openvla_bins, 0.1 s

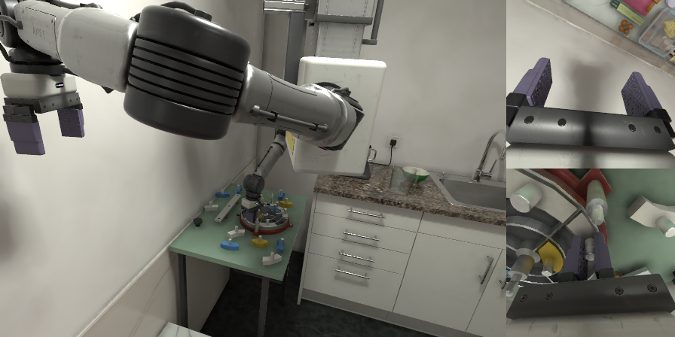R -7 228 1327, -6 93 36, -74 20 -64, 13. L -335 -52 480, -6 93 36, -3 36 -93, 94. Base. Camera 1572, 6 -93 -36

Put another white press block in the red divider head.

128 128 128 128 128 128 75 128 128 128 128 128 128 255 128 128 128
